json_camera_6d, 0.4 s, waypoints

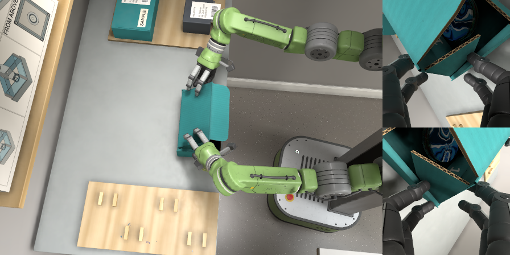R 20 -140 1293, -38 80 46, -39 31 -87, 47, tips 18 -31 146, 18 32 147, -18 27 147, -18 -28 146. L 14 56 1223, -36 -34 87, 36 81 46, 60, tips 19 37 147, 18 -38 147, -18 -37 147, -18 38 147. Base. Camera 1287, 0 -34 -94
{"right": {"position": [0.020, -0.140, 1.293], "rotation": [0.839, 0.511, -0.188, -0.386, 0.314, -0.868], "gripper": 0.047, "thumb": [0.018, -0.031, 0.146], "index": [0.018, 0.032, 0.147], "middle": [-0.018, 0.027, 0.147], "ring": [-0.018, -0.028, 0.146]}, "left": {"position": [0.014, 0.056, 1.223], "rotation": [0.861, -0.478, 0.173, 0.358, 0.812, 0.461], "gripper": 0.060, "thumb": [0.019, 0.037, 0.147], "index": [0.018, -0.038, 0.147], "middle": [-0.018, -0.037, 0.147], "ring": [-0.018, 0.038, 0.147]}, "base": [0.000, 0.000, 0.000]}

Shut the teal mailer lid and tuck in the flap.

{"right": {"position": [0.030, -0.139, 1.291], "rotation": [0.826, 0.529, -0.197, -0.401, 0.305, -0.863], "gripper": 0.050, "thumb": [0.018, -0.032, 0.146], "index": [0.018, 0.035, 0.147], "middle": [-0.018, 0.029, 0.147], "ring": [-0.018, -0.030, 0.146]}, "left": {"position": [0.038, 0.077, 1.180], "rotation": [0.858, -0.483, 0.174, 0.362, 0.810, 0.462], "gripper": 0.057, "thumb": [0.019, 0.038, 0.147], "index": [0.018, -0.037, 0.147], "middle": [-0.018, -0.030, 0.147], "ring": [-0.018, 0.030, 0.147]}, "base": [0.000, 0.000, 0.000]}
